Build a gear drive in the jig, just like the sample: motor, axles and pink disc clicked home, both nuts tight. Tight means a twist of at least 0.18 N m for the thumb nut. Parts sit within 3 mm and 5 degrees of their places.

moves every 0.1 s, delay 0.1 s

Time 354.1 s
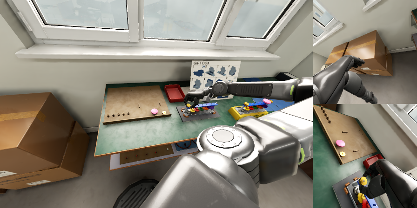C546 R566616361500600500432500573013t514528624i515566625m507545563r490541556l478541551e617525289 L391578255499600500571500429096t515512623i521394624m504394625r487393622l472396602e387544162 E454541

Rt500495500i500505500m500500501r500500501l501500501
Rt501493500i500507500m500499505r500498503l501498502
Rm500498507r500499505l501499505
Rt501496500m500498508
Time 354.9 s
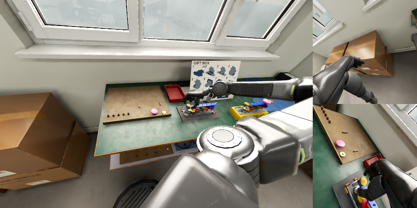C546 R566615361500600500432500573025t515519624i516574625m506543573r490541564l478539557e617525289 L391578255499600500571500429096t515512623i521394624m504394625r487393622l472396602e387544162 E454541

Rm500500501
Rr500499501l501500502
R500499500r500499501
Rl500500501
Rt500498501i501503501m500500503
Rt500489502i501512502m499501516
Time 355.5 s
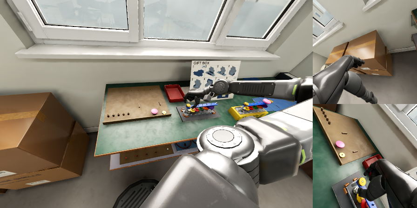C546 R566614361500600500432500573025t515519624i515575625m506543574r490540566l479539559e618525288 L391578255499600500571500429096t515512623i521394624m504394625r487393622l472396602e387544162 E454541

Rt500479501i504519501m498519539
Rt500474498i507525498m499551546
Rt500479497i504519497m500555534
Ri505510498m502539513
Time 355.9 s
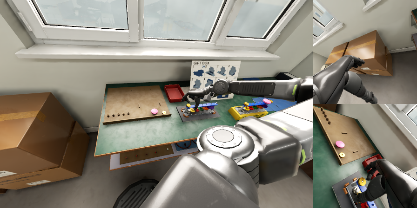C546 R566614361500600500432500573062t515500626i519594626m504561613r490540566l479539559e618525288 L391578255499600500571500429096t515512623i521394624m504394625r487393622l472396602e387544162 E454541

Ri503504500m502521501
Ri502502500m501510499
Rt500503501i501500500m500502499
Rt500510501i500489501m500493499
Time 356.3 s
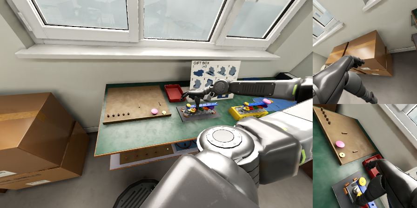C546 R566614361500600500432500573096t515488623i524606624m506605626r490540566l479539559e618525288 L391578255499600500571500429096t515512623i521394624m504394625r487393622l472396602e387544162 E454541

R499499500500498500500t500511501i500485501m500489500
R499499500500497500500t500512500i500487500m500488500
R499499500500496500500t500511500i500488500m500488500
R500500500500496500500t500512500i500488500m500488500
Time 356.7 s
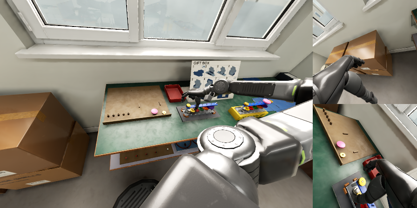C546 R566614361500600500430500571075t515501624i524590625m506593625r490540566l479539559e618526287 L391578255500600500571500429096t515512623i521394624m504394625r487393622l472396602e387544162 E454541

R499500500500497500500t500514500i500487500m500488500
R499500500500497500500t500512500i500488500m500488500
R499500500500497500500t500510500i500489500m500488500
R499500500500497500500t500509500i500495500m500493500
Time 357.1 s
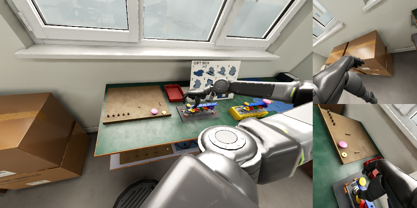C546 R566614361500600500426500568045t515517624i524574625m506577625r490540566l479539559e619529287 L391578255500600500571500429096t515512623i521394624m504394625r487393622l472396602e387544162 E454541

R500500500500496500500t500502500i500496500m500495500
R500500500500496499500t500503500m500497500
R499500500500497500500t501502499m500498499
R499500500500497500500t501514497i499493499m500493498r500500498l500500498
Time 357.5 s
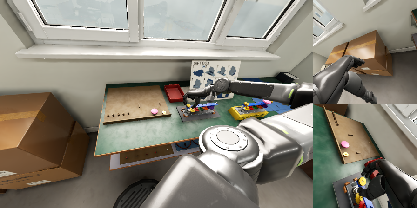C546 R567615361500600500423500564034t515521624i523569625m506571625r490540566l479539559e620531287 L391578255499600500571500429096t515512623i521394624m504394625r487393622l472396602e387544162 E454541

R500500500500497500500t500503500i500499500m500498500r500500501l501500500
R500501500500497500500t501510498i500495499m500495499r500500498l500500499
R500501500500497500500t500495501i501504500m500503501r500500501l500500501
R499501500500496500500l500500501
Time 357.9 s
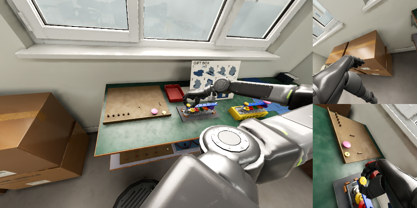C546 R567615361500600500420500561023t515529623i523566625m506567625r490540566l479539559e620533287 L391578255499600500571500429096t515512623i521394624m504394625r487393622l472396602e387544162 E454541

R499501500500496500500t499493502i500504501
Rt500497501
hold
Rt500501500i500499500
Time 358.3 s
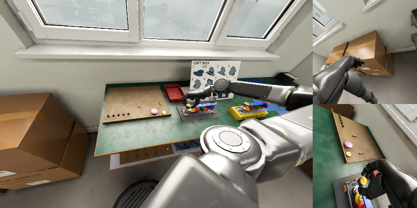C546 R567616361500600500418500557032t515523625i524570626m506569625r490540566l479539560e621535287 L391578255499600500571500429096t515512623i521394624m504394625r487393622l472396602e387544162 E454541

hold
Rt500502500i500498500
Rt500507500i500494500m500495500
Ri500494500
Rt500506500i500493500m500495500
Rt500501499i500498499m500495500
Rt500503499i500497499m500499500
R500500500500501499500t501516495i499492497m500494497r500500498l500500499
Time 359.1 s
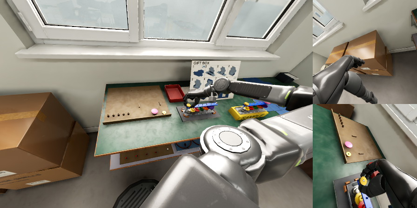C546 R567616361500600500418500557021t515528625i524564626m506564626r490540566l479539560e621535287 L391578255499600500571500429096t515512623i521394624m504394625r487393622l472396602e387544162 E454541

R500500500500505499500t503528490i498486496m500490495r500500497l501500497
R499499500500511500500t503529489i497485495m499488495
R499499500500516500500i497485495r500500497l501501497
R499499500500517500500r500500497l501500497
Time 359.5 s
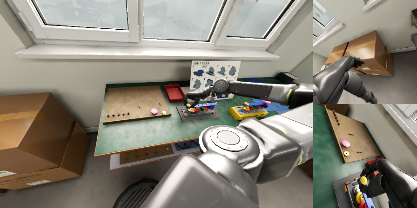C546 R567616361500600500424500565017t514531624i524563626m506563625r490540563l479539557e620532288 L391578255499600500571500429096t515512623i521394624m504394625r487393622l472396602e387544162 E454541

R500499500500517500500m500488495
R501499501501517499500t505526490r500500497l500500498
R500498500500515500500t506528489i497484494m500487494l500500498
R499499499500511500500t506530487i497482493m500486493r500501497e453452531
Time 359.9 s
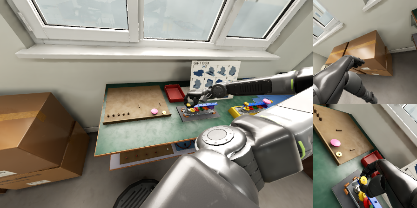C546 R567616361501600500442500582017t513532624i524563626m506564625r490540560l479539554e613517292 L391578255499600500571500429096t515512623i521394624m504394625r487393622l472396602e387544162 E454541

R499499500500510500500i497483494l500501498e452461531
R500499501500509500500t507531487e457472527
R500498500500511500500t508531487r500501498e459478524
R500499499500514500500
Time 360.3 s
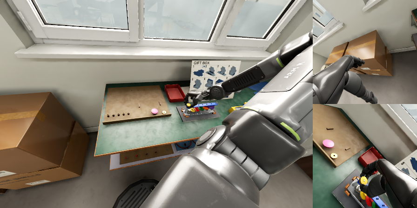C547 R567616361500600500454500589016t512532624i525562625m507564625r490541557l479540552e595501304 L391577255499600500571500429096t515512623i521394624m504394625r487393622l472396602e388544162 E454541

R500499499501515500500t509531486r499501499l500501499
R500499500501513500500
R500499500500510499500
R500499500500509499500t510531487m499485493r500502499
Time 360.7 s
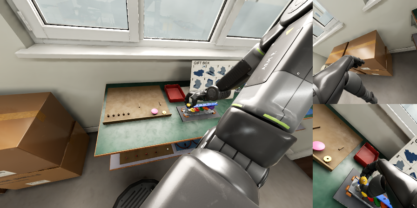C547 R567616361500600500473500596016t512532624i525562625m507564625r490542556l478541551e580495312 L391578255499600500571500429096t515512623i521394624m504394625r487393622l472396602e388544162 E454541

R500499499500510500500
R501499499500510500500
R501499500500510500500t511531487
R500499500500510500500
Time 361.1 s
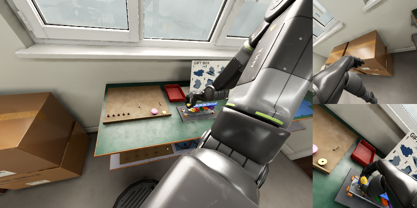C547 R567616361501600500486500599016t512532624i525562625m507564625r490543555l478541551e572494316 L391578255500600500571500429096t515512623i521394624m504394625r487393622l472396602e388544162 E454541

R500499500500507500500
hold
Rt512531486i496483493
hold
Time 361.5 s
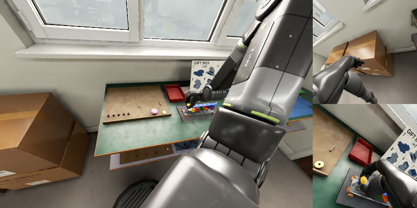C547 R567616361501600500493500600016t513532624i525562625m507564625r490543555l478541551e568493318 L391578255500600500571500429096t515512623i521394624m504394625r487393622l472396602e388544162 E454541

hold
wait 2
R501499500
hold
Rt512532486
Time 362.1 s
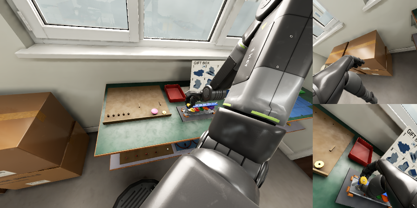C547 R567616361501600500493500600016t514532624i525562625m507564625r490543555l478541551e568493318 L391578255500600500571500429096t515512623i521394624m504394625r487393622l472396602e388544162 E454541

hold
hold
hold
hold
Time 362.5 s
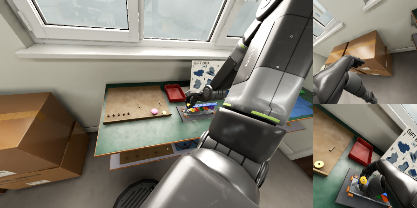C547 R567616361501600500493500600017t515532624i525562625m507563625r490543555l478541551e568493318 L391578255500600500571500429096t515512623i521394624m504394625r487393622l472396602e388544162 E454541

hold
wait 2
R501499500500504500500t512532485
R501499500500507500500
R500499500500509500500
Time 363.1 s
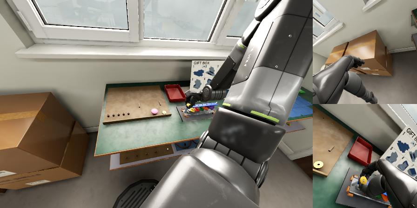C546 R567616361501600500496500600017t516531624i525562625m507563624r490543555l478541551e567493318 L391578255500600500571500429096t515512623i521394624m504394625r487393622l472396602e388544162 E454541

R500499500500508500500
R500499500500505500500
hold
Rt509532486i495482493
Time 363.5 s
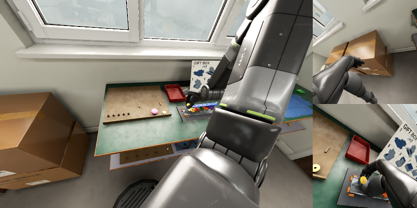C547 R567616361501600500504500600017t517531624i525563625m507563624r490543555l478541551e563493319 L391578255500600500571500429096t515512623i521394624m504394625r487393622l472396602e388544162 E454541

hold
hold
Rt505517494i499490497m499493497
Rt500501500i501500500m501500500
Rt500499500i501501500m500501500
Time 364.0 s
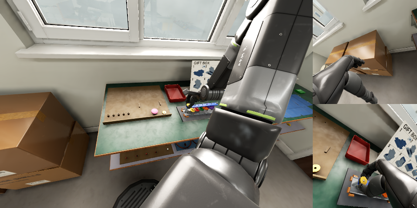C547 R567616361500600500504500600017t517531624i523563625m507563624r490543555l478541551e563493319 L391578255500600500571500429096t515512623i521394624m504394625r487393622l472396602e388544162 E454541

Rt500499500i500502500m500502500
Rt501499500i500502500m500502500
Rt501499500i500502500m500503500
Rt500492499i500508499m500508500r500498504l500500502
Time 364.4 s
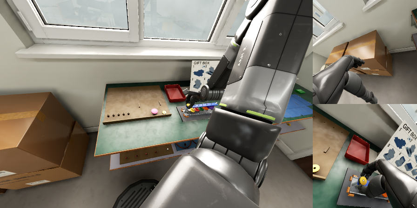C547 R567616361501600500505500600023t517528625i525566626m507566625r490543555l478541551e562493320 L391578255500600500571500429096t515512623i521394624m504394625r487393622l472396602e388544162 E454541

Rt499491499i500507499l500499503
R500499499t498494500i499505500m500504501r500498507l501498506
Rt499499500r500500504
R500496499r500500504l500500503
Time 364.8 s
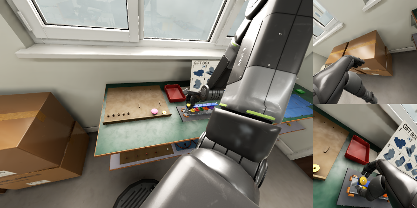C547 R567616361501600500505500600038t516520624i524573625m507573625r490541561l478540555e562493319 L391578255500600500571500429096t515512623i521394624m504394625r487393622l472396602e388544162 E454541

R500490499r500500502l500500502
R500489499r500500502l500500502
R500494499r500500502l501499502
R500498500
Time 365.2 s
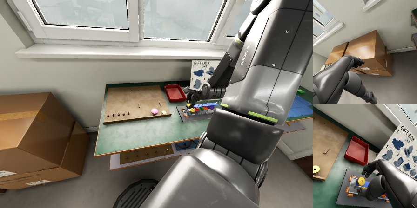C547 R567613361501600500505500600037t516521624i524573625m507572626r490541564l478540558e562491317 L391578255500600500571500429096t515512623i521394624m504394625r487393622l472396602e388544162 E454541

Rr500499501
Rr500499501
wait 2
Rt499497501i499505501m499496498
Rt499487502i497516502m498483487
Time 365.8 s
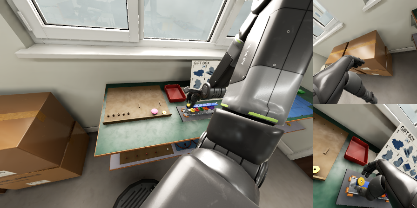C547 R567613361501600500505500600037t516521624i524573625m507572626r490540566l479539559e562491317 L391578255500600500571500429096t515512623i521394624m504394625r487393622l472396602e388544162 E454541

Rt500475501i496523501m499473469
Rt501473499i495526498m500476460
Rt500479497i494518496m501489468
Rm501498480
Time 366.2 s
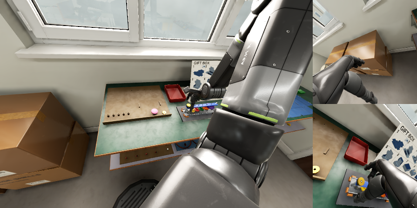C547 R567613361501600500505500600062t515495625i519600626m506544589r490540566l479539559e562491317 L391578255500600500571500429096t515512623i521394624m504394625r487393622l472396602e388544162 E454541

Rm501500491
Rm500500495
hold
hold
hold
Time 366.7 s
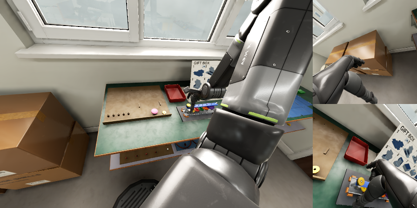C547 R567613361501600500505500600072t515488623i515606624m506543575r490540566l479539559e562491317 L391578255500600500571500429096t515512623i521394624m504394625r487393622l472396602e388544162 E454541

R496500500500496500500t500510502i500489502
R493501499500491500500t500516502i500483502
R491502499500488500500t500515501i500484501
R491503499500487500500t500510500i500488500
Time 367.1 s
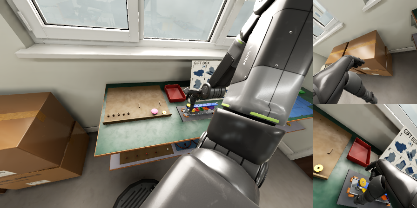C547 R565613361501600500497500600054t515499625i515592626m506543575r490540566l479539559e564491317 L391578255500600500571500429096t515512623i521394624m504394625r487393622l472396602e388544162 E454541

R490502499500486500500t500509500i500489500
R490502499500486500500t500512500i500488500
R490502499500486500500i500488500e519505497
R490502500500487500500t500509500i500495500e520506497
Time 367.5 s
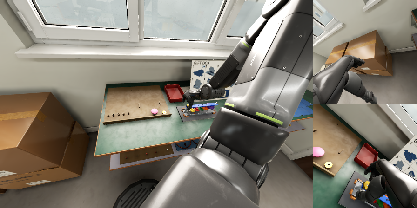C547 R561615360501600500477501597034t515512625i515578626m506543575r490540566l479539559e569492316 L391578255500600500571500429096t515512623i521394624m504394625r487393622l472396602e388544162 E454541

R490502499500487501500t500498500e518507497
R490503499500487501500t501507499i501490499m500500498r500500499l500500499e517508497
R490503499500486500500t500500499i500498500m500501500r499500500l500500501e518508497
R490502500500486500500t500505500r500500501e519509496
